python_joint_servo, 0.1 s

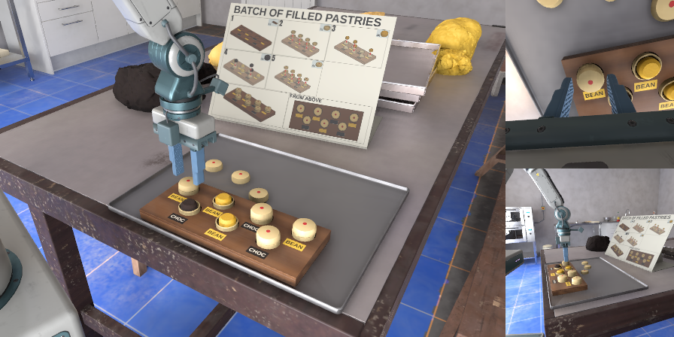R joints -25 27 -16 126 14 29 -13, 450 80 59, 0 0 -100, 20 -98 0, 43. Torso joints 457. Base. Camera 107 -513 477, 55 65 -52, 76 -65 0
arm.servo_j([-0.438, 0.464, -0.274, 2.198, 0.248, 0.509, -0.223])
arm.gripper.move(0.043)
torso.move(0.457)
base.move(0.000, 0.000, 0.000)

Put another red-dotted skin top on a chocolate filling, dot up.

arm.servo_j([-0.457, 0.505, -0.276, 2.093, 0.242, 0.575, -0.186])
